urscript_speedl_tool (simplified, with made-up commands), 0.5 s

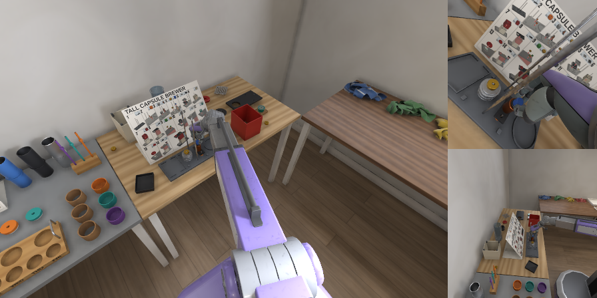R -133 792 750, -1 100 0, -76 -1 65, 10, tips 15 33 122, 25 59 122, 6 58 123, -8 29 64, -17 31 57. Base. Camera 894, 0 75 66, 100 0 0

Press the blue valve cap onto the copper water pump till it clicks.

speedl(in_tool([-0.002, 0.000, 0.000, 0.00, 0.00, 0.00]), a=5)
rq_move(200)
set_thumb([0.000, -0.015, 0.001])
set_index([0.000, 0.015, 0.003])
set_middle([0.000, 0.015, 0.001])
set_ring([0.002, 0.000, 0.004])
set_little([0.002, 0.000, -0.001])
set_base([0.000, 0.000, 0.000])
